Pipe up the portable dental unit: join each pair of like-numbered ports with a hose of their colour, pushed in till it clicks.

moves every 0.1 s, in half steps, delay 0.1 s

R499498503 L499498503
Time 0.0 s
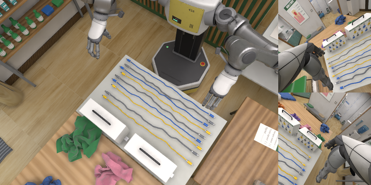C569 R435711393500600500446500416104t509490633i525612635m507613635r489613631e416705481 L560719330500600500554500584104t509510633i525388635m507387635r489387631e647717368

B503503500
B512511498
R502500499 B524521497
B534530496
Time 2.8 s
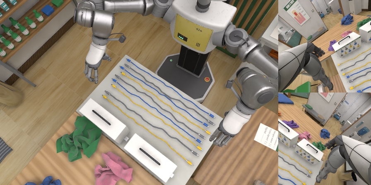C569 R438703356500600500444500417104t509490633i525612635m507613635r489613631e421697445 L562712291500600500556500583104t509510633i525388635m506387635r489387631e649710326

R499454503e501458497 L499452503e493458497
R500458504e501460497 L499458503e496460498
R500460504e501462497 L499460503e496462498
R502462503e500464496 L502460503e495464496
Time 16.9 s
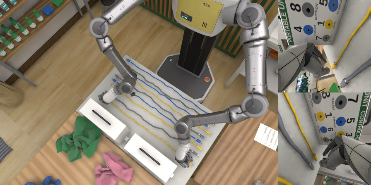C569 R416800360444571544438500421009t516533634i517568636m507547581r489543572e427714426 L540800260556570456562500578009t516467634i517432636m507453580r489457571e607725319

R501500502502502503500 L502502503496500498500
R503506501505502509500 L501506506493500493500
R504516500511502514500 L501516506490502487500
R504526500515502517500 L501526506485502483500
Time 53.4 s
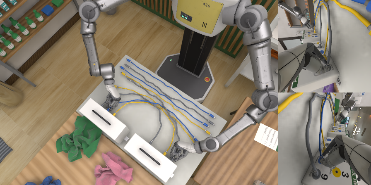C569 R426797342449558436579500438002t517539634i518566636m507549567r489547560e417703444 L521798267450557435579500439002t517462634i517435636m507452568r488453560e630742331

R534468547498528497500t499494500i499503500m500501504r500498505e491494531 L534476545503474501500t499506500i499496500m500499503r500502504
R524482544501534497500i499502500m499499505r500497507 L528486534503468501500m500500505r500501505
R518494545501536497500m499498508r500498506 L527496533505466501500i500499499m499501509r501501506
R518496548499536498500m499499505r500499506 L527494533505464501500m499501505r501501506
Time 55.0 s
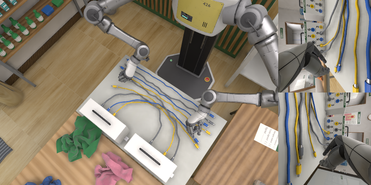C569 R443792390425566506490497401009t516533635i517569635m507547580r489544571e417717454 L553793299522567429595504532008t516467634i517432635m507453580r489457571e648729331

R520506556498536497500e520548502 L535506537503464501500
R520508551501534497500e516544504 L530506533502466499500
R514508538501526497500 L523506526502474499500
R509506527500520500500 L515504517502482499500
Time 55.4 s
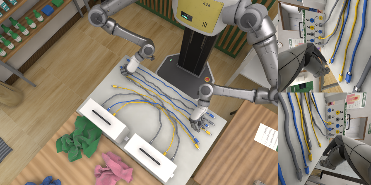C569 R447794401430568522468498405009t516533635i517569635m507547580r489544571e420726455 L560794305536569437585503553008t516467634i517432635m507453580r489457571e646737334

R513506520499516498500e507508484 L513504513502486499500
R522510517500512496500e500446411 L513504513502486499500
R512508528501518497500e506394353 L519508519502482499500
R503510543500530500500e521406361 L527516526503472501500
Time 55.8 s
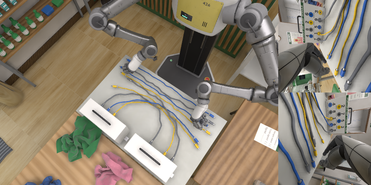C569 R451797407436570530457499410009t516533635i517569635m507547580r489544571e421725449 L564796309545569444577502564008t516467634i517432635m507453580r489457571e645741337

R506514548502532499500e524452413 L528520527503470501500
R511514540502526499500e516488457 L522516524502476499500
R507510526501518497500e510498482 L513510518502484499500
R503506512 L506504510
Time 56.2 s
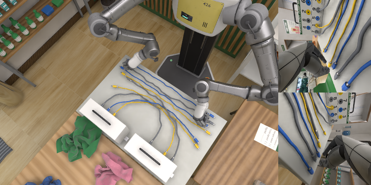C569 R452800416443570542440499420009t516533635i517569635m507547580r489544571e425713429 L569800315554571455564500577008t516467634i517432635m507453580r489457571e643747341

hold
hold
hold
R501498502
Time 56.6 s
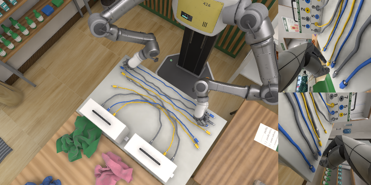C569 R452800417444571544438500421009t516533635i517569635m507547580r489544571e426713429 L570800315555571456563500578008t516467634i517432635m507453580r489457571e642748341

R501498502501500502500
R502504499505502504500e516494469 L500502500495500496500
R502510496508504509500e530488442 L500508500491500489500
R503518493514506515500e544502433 L498518501488500484500
R505528492516506518500e550516437 L497528502485500483500
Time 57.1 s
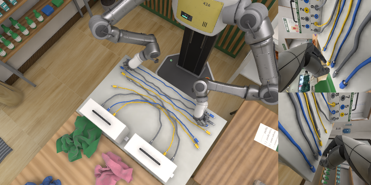C569 R452801417442567547437500422009t516533635i517569635m507547580r489544571e429712423 L570801315558567454562500578008t516467634i517432635m507453580r489457571e641749341

R503532498513504513500e541524459 L498532501487498487500
R503530501506502506500e520520483 L499530503
R502524503e511518495 L500522504498500497500
R499514503 L500514504
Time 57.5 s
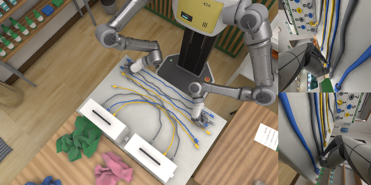C569 R452806416438557554435501424009t516533635i517569635m507547580r489544571e437717414 L570807314564558449562501579008t516467634i517432635m507453580r489457571e635754343

R500506500
hold
Lt500501500
Rt500500499
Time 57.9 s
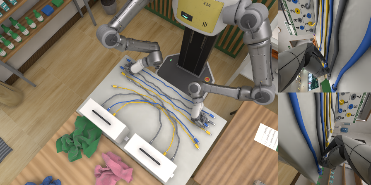C569 R452809416438557554435500424009t516533635i516568635m507547580r489544571e438718414 L570809315564557449562500578008t516467634i517432635m507453580r489457571e635755343

Rt501503499 Lt500499500i500501500
R501502502t501506500i500496501 Lt501496500i501504500
R501500502t501504500 L501500502
Rt501505500i501495500 Lt501495500i501505500
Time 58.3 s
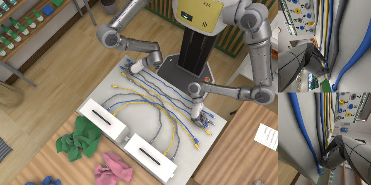C569 R452809416438557554434500424008t516533634i516568635m507547580r489544571e438718414 L569809315564557449562500578008t516467634i516432635m507453580r489457571e634755343

Rt501506500i501492499 Lt501495500i501506500
Ri501491499 Lt501495500i501506500
R500500504t500501499i501493499 L501500502t501494500i501508500
R499490503t502514495i503484494m500500499r500500499 L501490502t501493498i501509497
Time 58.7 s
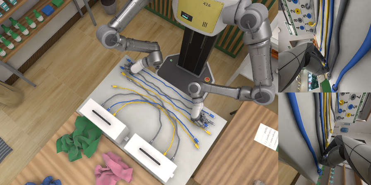C569 R452809416438557554435500424003t516537635i517565637m507547580r489544571e438718414 L569809315564557449562501578004t516464635i517435637m507453580r489457571e635755343

R499476498500496500500t503527488i505472487m500500496r500500497 L498476501500504500500t502479492i504522491m500500497r500499497
R500458484501486502500t504533486i506471485 L489458497500514500500t504466484i507533482r500500497
R502448473501474502500t502524491i503479491m500500497r500500497e506446471 L477446493499524498500t503472488i505526488m500500496r500500497
R502456461501468502500t502519493i502483493m500500497r500500497 L470454490498532497500t502482493i503518493m500500497r500500497
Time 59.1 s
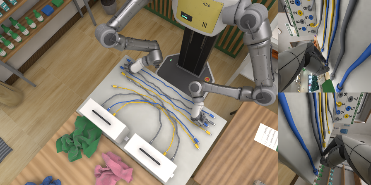C569 R452804414436557551438501421001t516538634i518562636m507548577r489544569e437714413 L568804314562557446566500576001t516462635i518437636m507453578r489456569e636752342

R502472454502464503500t502519494m500500497r500500497 L467470488498536497500t502482493m500500497r500500497
R501482448502462503500t502520493i503481493m500500497r500500497 L461482486499536498500t502478492i504521491m500500497r500500497e504462472
R497486445501462502500t503524491i504476490m500500497r500501497 L457488484500536500500t503474490i504525489m500500497r500499497e501460471
R498490443500462500500t503527489i504473488m500500497r500501497e508468486 L455490483500538500500t503471488i504528487m500500497r500499497e502460473
